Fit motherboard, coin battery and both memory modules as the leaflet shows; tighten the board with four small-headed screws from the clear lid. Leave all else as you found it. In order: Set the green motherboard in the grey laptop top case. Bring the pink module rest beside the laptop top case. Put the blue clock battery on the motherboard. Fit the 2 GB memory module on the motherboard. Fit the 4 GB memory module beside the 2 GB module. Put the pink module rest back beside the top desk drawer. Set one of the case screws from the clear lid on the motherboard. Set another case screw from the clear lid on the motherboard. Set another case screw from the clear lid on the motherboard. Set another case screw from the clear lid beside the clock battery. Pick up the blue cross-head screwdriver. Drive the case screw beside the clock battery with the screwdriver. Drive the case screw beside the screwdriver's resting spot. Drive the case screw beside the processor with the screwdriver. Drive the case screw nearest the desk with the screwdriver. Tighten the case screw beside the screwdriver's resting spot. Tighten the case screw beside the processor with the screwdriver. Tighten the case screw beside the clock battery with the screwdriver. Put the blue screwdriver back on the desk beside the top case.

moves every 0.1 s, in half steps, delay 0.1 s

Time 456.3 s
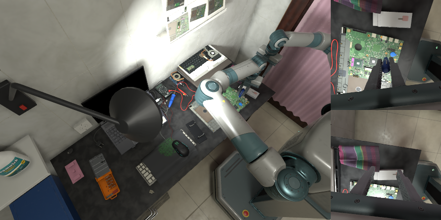C562 R640750443500600500563500423061e723698444 L608757409501600500580499441020e540676359

L502504498502638502500
L501504496502638500500
L501504496502638500500e502508502
L501504496502636500500
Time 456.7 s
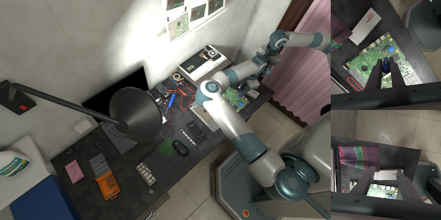C562 R640750443500600500563500423061e723699444 L608757409500600499508499400020e540678359

L501504496502636500500
L499504496502638500500
L499504496502638498500e498510500
L497504496502636498500
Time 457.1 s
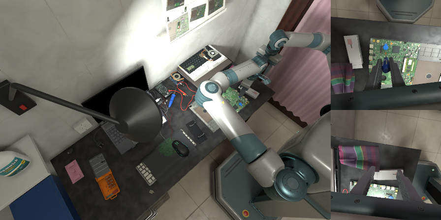C562 R640750443500600500563500423061e723700444 L608757408500600499430499428020e540679359

L497504496502636498500
L497504496502636498500
L497504496500636500500e500506500
L499504496500608500500
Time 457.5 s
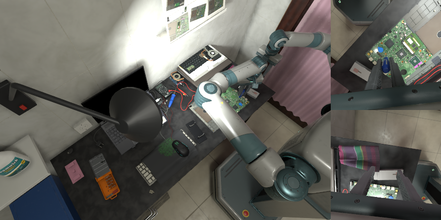C562 R640750443500600500563500423061e723699444 L607757408500600500400500505020e539679359

L500504498500562500500
hold
hold
hold
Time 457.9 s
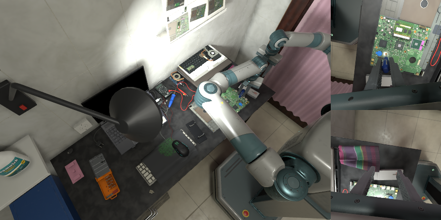C562 R640750443500600500563500423061e723699444 L607757408499600500414500551020e539679359

L502504498500492498500
L502502498500452500500
L504500497500406500500
L504498497502374500500e502500502
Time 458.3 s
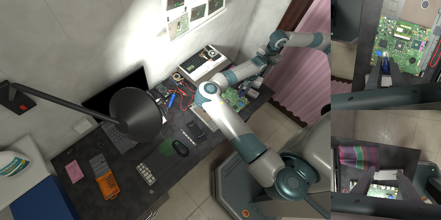C562 R640750443500600500563500423061e723699444 L607757408499600499410500544020e539679359

L504500499502364500500
L504500499502362500500e502498502
L502500502500364498500
L502500502502364498500e502494500
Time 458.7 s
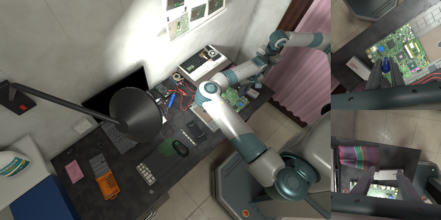C562 R640750443500600500563500423061e723698444 L608757408500600500406499466020e540679359

L502500502502364500500
L502500502502364500500
L500500502502364500500
L498500502502364500500e500494500
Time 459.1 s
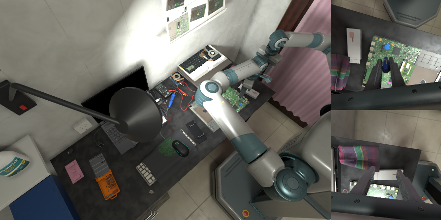C562 R640750443500600500563500423061e723700444 L608757409500600499464499407020e540677359

L498500500502364500500
L498500500502364500500
L498500500502364500500e500496500
L496500501502364500500
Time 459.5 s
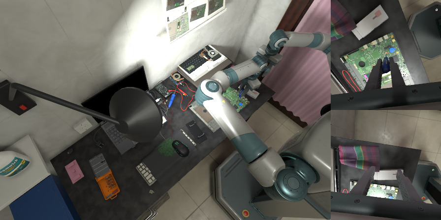C562 R640750443500600500563500423061e723699444 L608757409500600500546500411020e540676359

L496500499502364500500e500494500
L496500499500364500500
L495500497500364500500e502488500
L495500497500364500500
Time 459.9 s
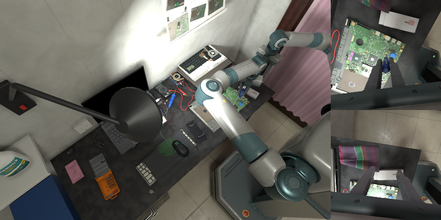C562 R640750443500600500563500423061e723698444 L607757409500600500597500476020e540675359

L497500494502364502500
L497500494500364502500
L497500494500364500500e502488500
L499500494500364500500
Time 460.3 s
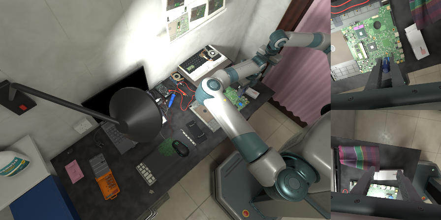C562 R640750443500600500563500423061e723699444 L607757409500600500582500557020e540673359

L499500492500364500500
L501500492500370502500
L501502496500440500500
L500504498500532500500e500510502
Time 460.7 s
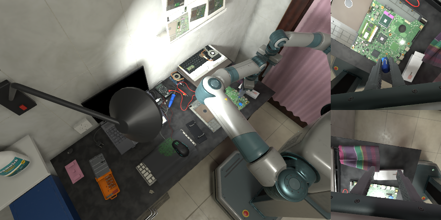C562 R640750443500600500563500423061e723699444 L607757408500600500512500599020e540670359

L500504500500602500500
L500504500500630500500
L500504500498636500500e500518502
L500504502498638500500
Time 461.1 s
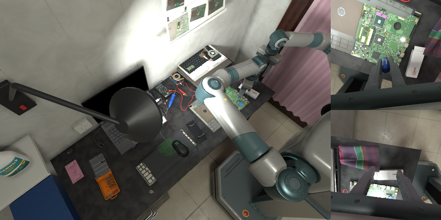C562 R640750443500600500563500423061e723699444 L607757409499600501548500587020e540671359

L500504502498638500500
L500504500500638500500e500516502
L500504500500638500500
L502504500500638500500
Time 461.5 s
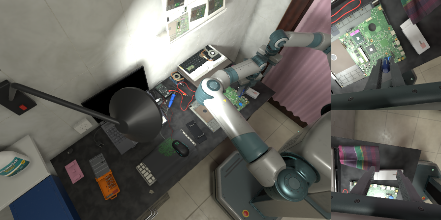C562 R640750443500600500563500423061e723699444 L607757409500600500598500522020e540674359

L502504500500638500500e505512503
L502504498502640500500
L502504498502638500500
L502504498502638500500
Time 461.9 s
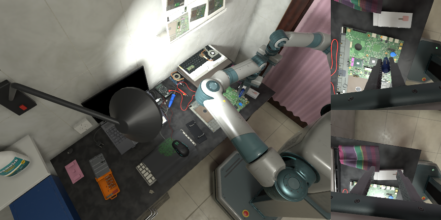C562 R640750443500600500563500423061e723699444 L608757409501600500581499441020e540675359

L502504498502638500500e500510502
L501504496502638500500
L501504496502638500500
L501504496502638500500
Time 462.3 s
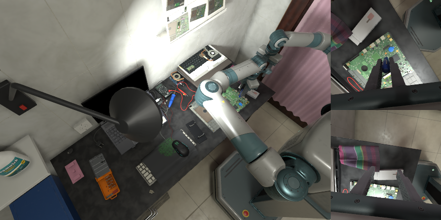C562 R640750443500600500563500423061e723698444 L608757409501600499508499400020e540677359

L501504496502638500500e500510500
L499504496502636500500
L499504496502636498500
L497504496502636498500
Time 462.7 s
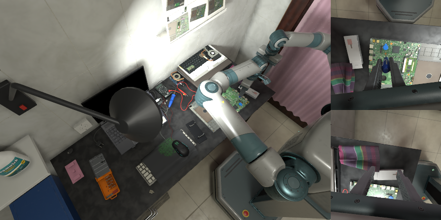C562 R640750443500600500563500423061e723699444 L608757408500600499430499428020e540678359

L497504496502638498500e498506498
L497504496502638498500
L497504496500636498500
L498504498500606500500
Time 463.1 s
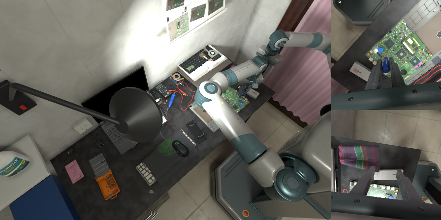C562 R640750443500600500563500423061e723700444 L607757408500600499400500505020e539679359

L500504498500562500500
hold
hold
hold
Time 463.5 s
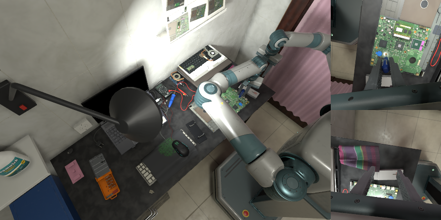C562 R640750443500600500563500423061e723700444 L607757408499600499414500551020e539680359

L500502498500492498500
L502502498502452498500
L502500498502406498500
L504500499502376500500e502500502
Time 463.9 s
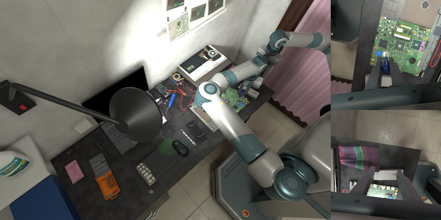C562 R640750443500600500563500423061e723700444 L607757408500600499410500544020e539680359

L504500499500364500500
L504500501500362500500e507492503
L504500501500362500500
L502500502502364500500
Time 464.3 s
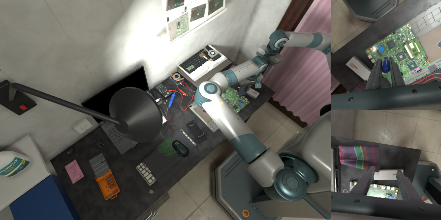C562 R640750443500600500563500423061e723700444 L608757408500600499406500466020e540679359

L502500502502364500500
L500500502502364500500e500494500
L500500502502364500500
L498500502502364500500
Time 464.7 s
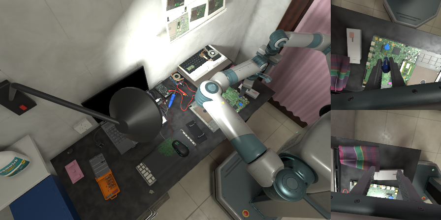C562 R640750443500600500563500423061e723700444 L608757409500600499463499407020e540678359

L498500502502364500500e500496500
L498500500502364500500
L496500501502364500500e502488500
L496500501502364500500
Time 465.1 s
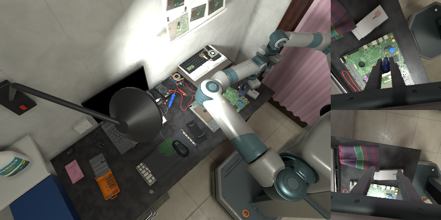C562 R640750443500600500563500423061e723700444 L608757409500600500546500411020e540676359

L496500499502364500500
L496500499502364500500
L495500497502364502500e504486501
L495500497500364500500
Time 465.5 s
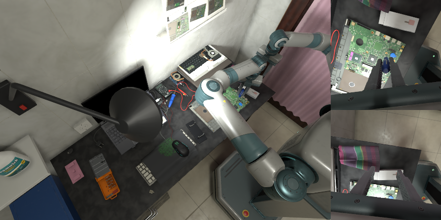C562 R640750443500600500563500423061e723700444 L607757409500600500597500476020e540674359

L497500496500364502500
L497500494500362500500e504488501
L499500494500362502500
L499500494500364500500
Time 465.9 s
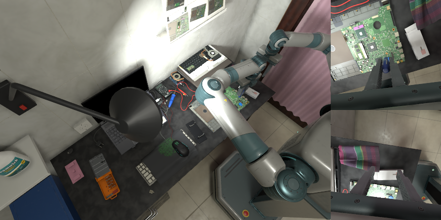C562 R640750443500600500563500423061e723700444 L607757409500600500582500557020e540672359

L499500494500364500500e506486501
L501500494500370500500
L501502496500440500500
L500504498500532500500
